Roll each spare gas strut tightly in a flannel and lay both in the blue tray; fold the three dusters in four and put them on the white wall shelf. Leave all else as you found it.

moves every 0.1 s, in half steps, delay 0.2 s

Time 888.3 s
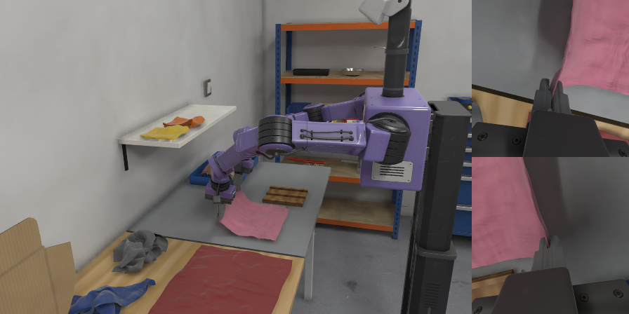C519 R495664627482598491406486531002e580598668 L480666573492597523595514473005e524572499

R498500501 L496502501
R490500503501500504500 L490500503501498504500
R481498506502500508500 L483498505502498508500
R475498508503502510500 L477498507501498510500
R473500508503502511500 L473498508502498512500
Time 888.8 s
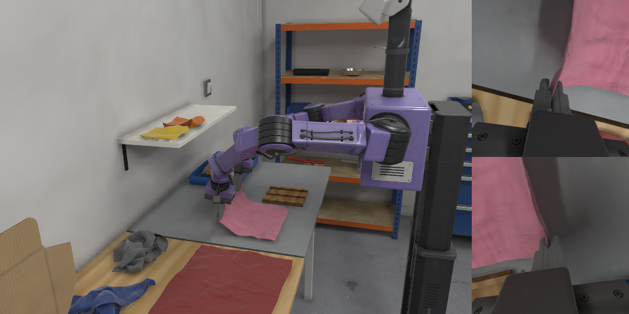C519 R495664627481598491406485531002e580598668 L479666574491597523595515473005e524572500

R473500508503502511500 L471500509502498512500
R471500509503502511500 L471500509502498512500
R471498509503502511500e498508492 L471500509502498512500
R475498506503500511500 L475498508503498511500e498506507
R483498505 L483498505502498508500e499506502
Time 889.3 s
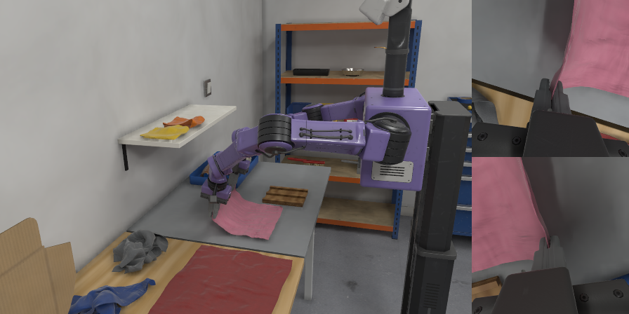C519 R489664629474596494408477532002e579598667 L473666576483596524594523475005e524571502

hold
L498500501
R500500500
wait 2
R520484498502502501500 L513482500497500503500
R540470494505502503500 L525464499494500506500
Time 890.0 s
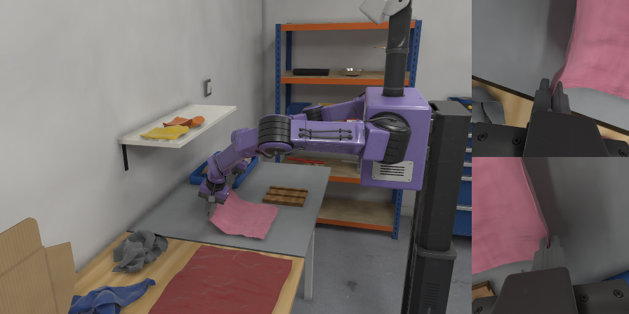C519 R486664630470595495409473531002e579599666 L471666576478594525593527476005e524572503

R556462493507500504500 L537454499490500509500
R564468491508500506500 L544458495490498509500
R565484488508500512500e544496541 L550476491496498516500e514440498
R565498487508502519500e550506541 L552494486502496520500e515444500
R566518482507504523500e555516536 L559516482506496525500e516452504
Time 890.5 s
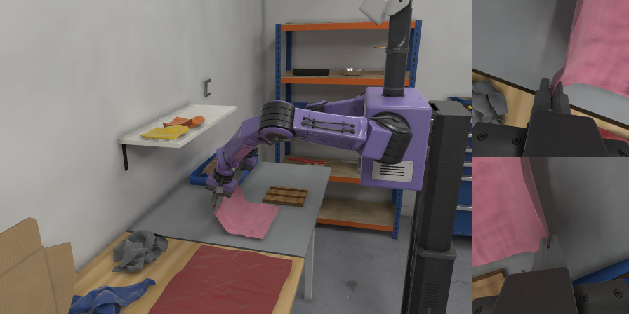C519 R495658629467594499410469531002e583596672 L477659576473594520592531475005e525564503

R567528480508504527500e554520532 L567528480508498527500e509470503
R571540479509504529500e551526524 L571540479508498527500e500500494
R571546479509502529500e549532518 L571546480508498527500
R566550478509502529500 L568550482510496526500
R563550479508502527500 L564550483511496528500
